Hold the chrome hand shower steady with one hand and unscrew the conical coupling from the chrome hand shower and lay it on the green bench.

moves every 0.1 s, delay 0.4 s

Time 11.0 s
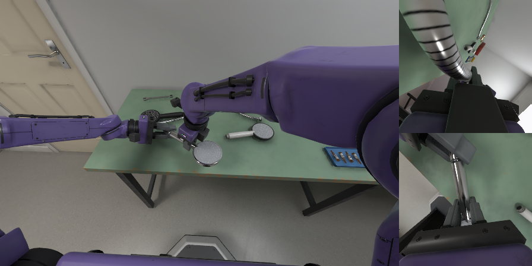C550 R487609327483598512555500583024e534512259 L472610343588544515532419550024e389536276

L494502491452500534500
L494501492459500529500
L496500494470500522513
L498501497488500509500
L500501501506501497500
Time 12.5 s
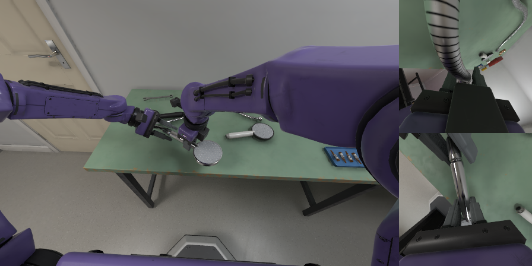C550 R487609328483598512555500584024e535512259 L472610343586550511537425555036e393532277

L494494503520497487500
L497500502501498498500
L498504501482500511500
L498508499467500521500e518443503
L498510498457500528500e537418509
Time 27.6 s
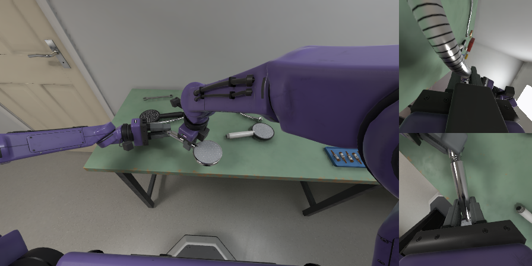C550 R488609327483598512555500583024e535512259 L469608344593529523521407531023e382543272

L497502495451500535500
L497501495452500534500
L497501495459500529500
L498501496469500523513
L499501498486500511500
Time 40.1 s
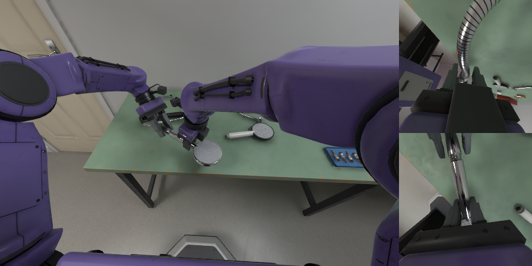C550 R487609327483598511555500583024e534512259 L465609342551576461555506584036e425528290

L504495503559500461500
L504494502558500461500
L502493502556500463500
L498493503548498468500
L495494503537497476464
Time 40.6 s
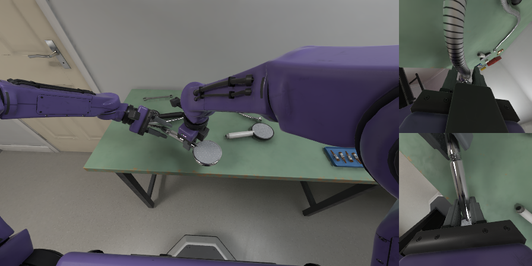C550 R487609328483598512555500583024e534512259 L467609344586550512536424554036e391532275

L495497502518497488500
L497500500500498500500
L498502500480499513500e505472497
L499504499466500522500
L498505499457500528500
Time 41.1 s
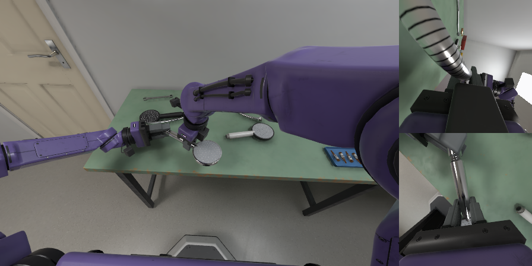C550 R487609327483598511555500584024e534513259 L468606344596499528500400498023e373564271

L497505499453499532500
L495505499452499533500
L495504498451499534500
L495503497451499534500
L495502496451499534500
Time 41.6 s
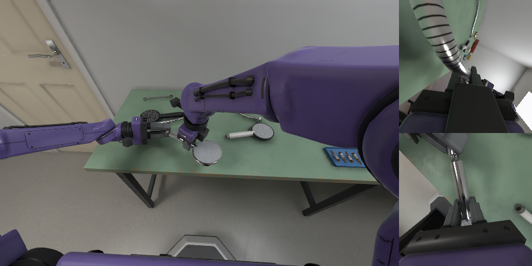C550 R487609327482598512555500584024e535512259 L468608344591535520526411539023e381543272

L496501496452499534500
L496501496453500533500
L496500496460500528500
L497500497470500521513
L498500499488500509500
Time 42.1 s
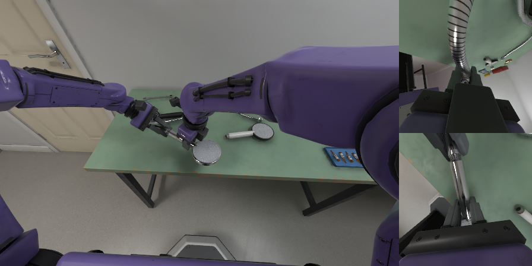C550 R487609328482598513555499583024e534512259 L466610342565573481553474581023e414524284

L500500501506500496500
L502500502526501482500e477479476
L503499503542500471500
L503499504553500465500
L503497505558500462500
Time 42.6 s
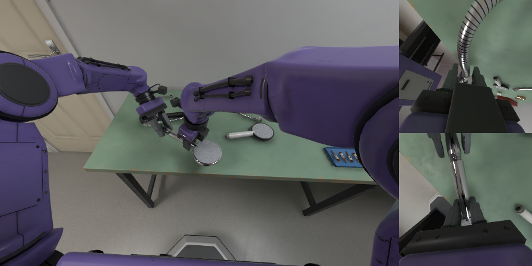C550 R487609327483598511555500583024e534512259 L465610341546576455554516583036e426530292

L503496505560500462500
L504495504560500461500
L504494502558500461500
L502493502556500462500e428603479
L497492502549498468500e457586487
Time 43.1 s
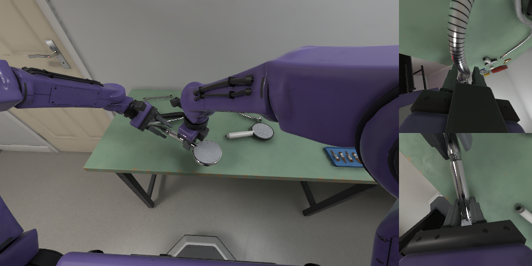C550 R487609328483598512555500583024e534512259 L466609344579561503544440566036e400527278

L495494503539497475464
L496496502520497487500
L498499501502499499500
L499502500482500512500
L499504499467500521500
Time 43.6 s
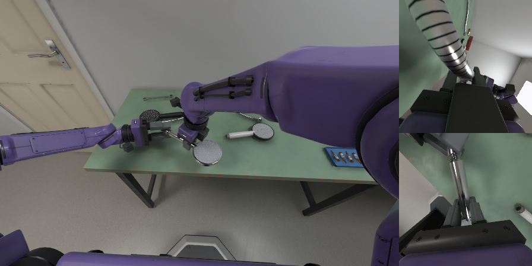C550 R488609327483598512555500583024e535512259 L468607344596505527504400504027e374561270

L499505499457499528500
L497505499453498532500e558409515
L496505499452499533500e578410520
L495504498452499534500
L495503497451499534500
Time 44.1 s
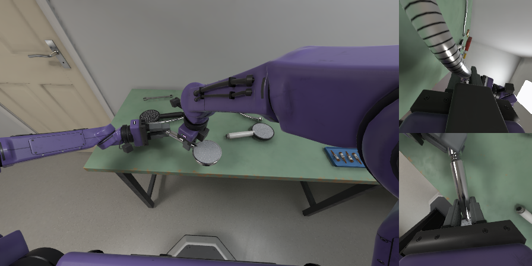C550 R487609327482598512555500584024e535512259 L468607344594523524517405525023e377551271

L495502497451499535500
L496502496451499534500
L496501496452500534500
L497501496459500529500
L497500497469500523513
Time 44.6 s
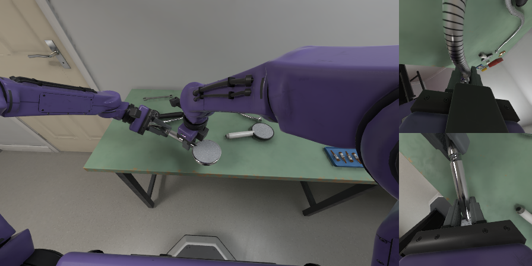C550 R487609328482598513555499583024e534512259 L466609343572568492550457575023e409524281

L498500499487500510500
L500500500504500498500
L502500502524500483500
L503500503541500472500
L503499505552500465500
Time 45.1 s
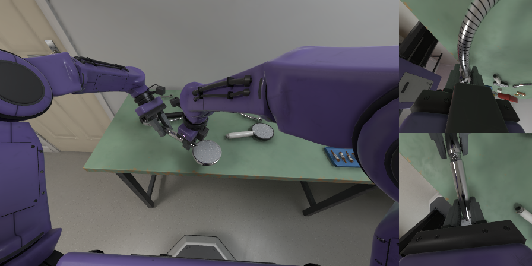C550 R487609327483598512555500583024e534512259 L465609341545576453554519582036e427530293

L503497505558500463500
L503495505560500462500
L504494503560500461500e397564466
L504494502559500461500
L502493502558500461500
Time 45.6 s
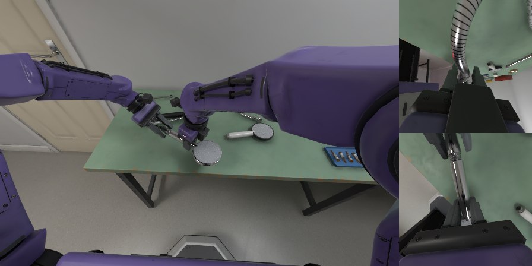C550 R487609328483598512555500583024e534512259 L466609343572569491550458576036e409524281

L498493502551498467500e454592488
L494494503540497474464
L494496502521497487500
L497499501502498499500
L499502500482500512500
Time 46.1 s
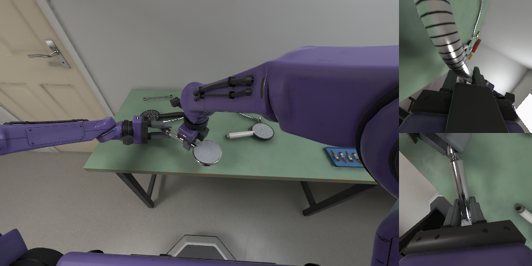C550 R488609327483598512555500583024e535512259 L469607344596514525510402515036e375556271

L500504500467500522500
L499505499457500528500e537420508
L497505499453499532500
L496505499452498533500
L495504498451498534500
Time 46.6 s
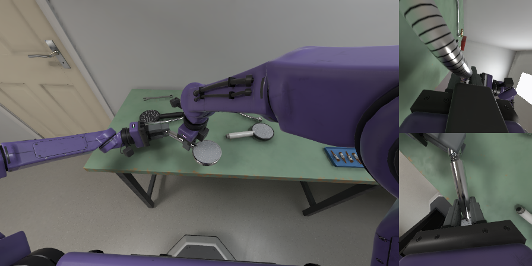C550 R487609327482598512555500584024e535512259 L468607344596513526509401513023e374557270

L495504497451499534500
L495503496451499534500
L495502496452500534500
L494501497452500534500
L494500498459500530500
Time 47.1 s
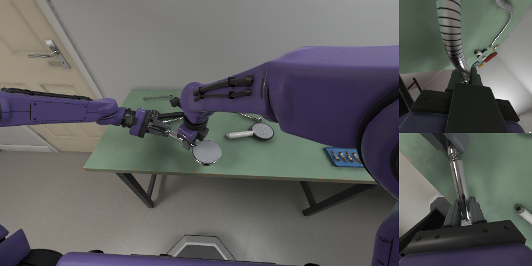C550 R487609328482598512555500583024e534512259 L466609343579562501545442568023e402526278

L494500499468500524500
L494500500481500515500
hold
L496500501
L497500501499500501500
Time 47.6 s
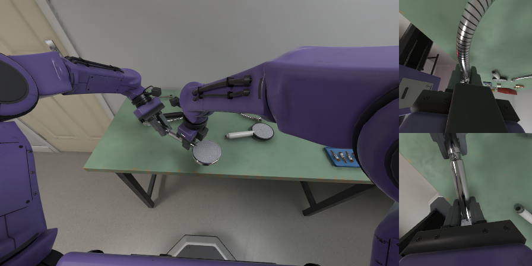C550 R487609328483598512556500583024e534513259 L465609342548576456555514583023e426529292

hold
hold
hold
L499500501507500496513
L501500501515500490500
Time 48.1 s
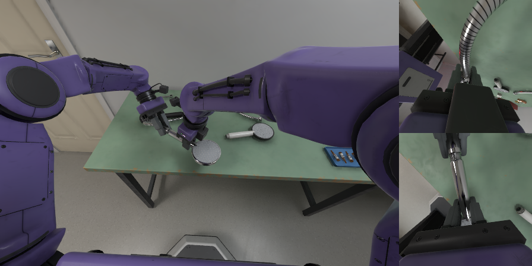C550 R487609328482598512556500583024e534513259 L465609341543575449553524581023e428532295

L503500502528500481500
L505500502539501474500
L504499504547501469500
L503498504551500467500e431495461
L503496505552500467500e419516465
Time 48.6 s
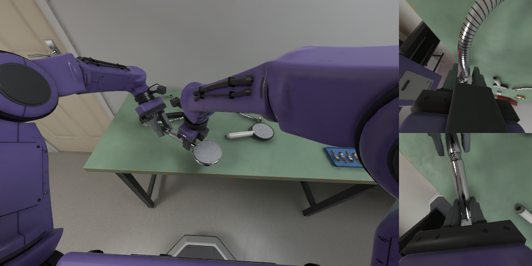C550 R487609327483598511555500583024e534512259 L465609342550576459555509583036e425528291

L503496504552500467500e411541469
L503495503551500466500e408567473
L502494502549500467500
L500494502542499472500
L498495502531498479464
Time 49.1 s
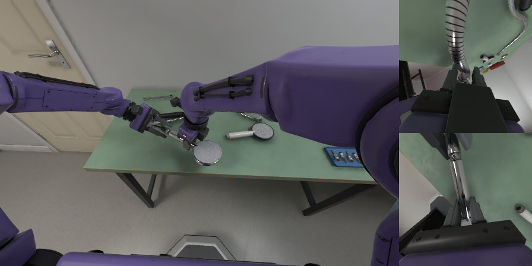C550 R487609328483598512555500583024e534512259 L467609344581558506542434562036e398528277

L498498501513499491500
L499500500495499503500
L499503499476500516500
L499504498463500525500
L497504498454499531500
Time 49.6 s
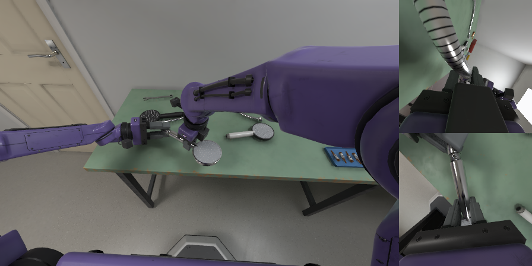C550 R487609327483598511555500584024e535512259 L468607344595517527513402518023e375555270

L496504497451499534500
L496504497449499535500
L496503496449499535500
L496502496449500535500
L496501496451500534500
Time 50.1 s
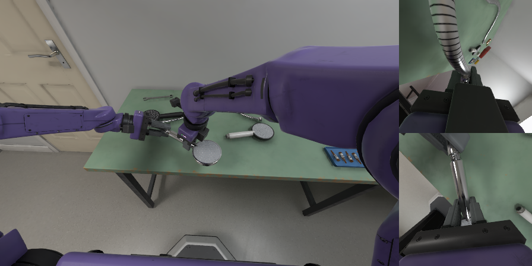C550 R487609328482598512555500583024e534512259 L467609344584553509539429559023e394531276

L496500497458500529500
L496500498468500522500
L497500498481500513500
hold
L499500499497500502500
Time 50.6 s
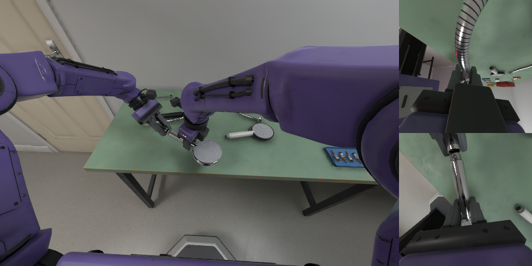C550 R487609328482598512555500583024e534512259 L465609342552577462555504584023e423528290

hold
hold
hold
L494500504
L488500507501499501500
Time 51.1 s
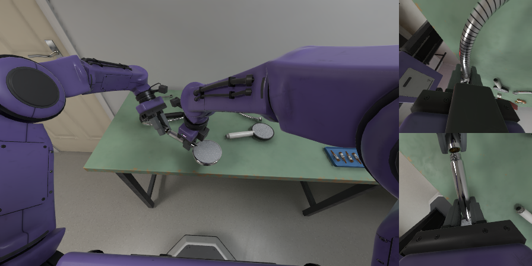C550 R487609328483598512555500583024e534512259 L464609342543575449553524581023e428533295

R501502502500498500500 L483505506505496504500
R501506506500495500500 L483511501510493507500
R503512512500491500500 L486516495514490510500
R505517517500487500500 L488518492516489512500
R506522522500483500500 L490519490517488513500
